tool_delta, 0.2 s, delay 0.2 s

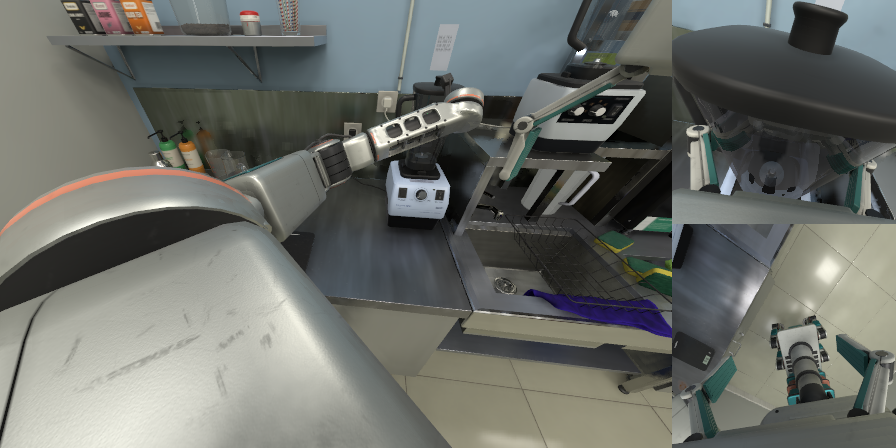R 262 138 189, 0 100 0, 62 0 -79, 144. L 321 232 811, 10 35 93, 99 0 -11, 130. Camera 1420, 0 65 76, 100 0 0

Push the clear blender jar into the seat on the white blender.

R499500500 L490500502500500500490
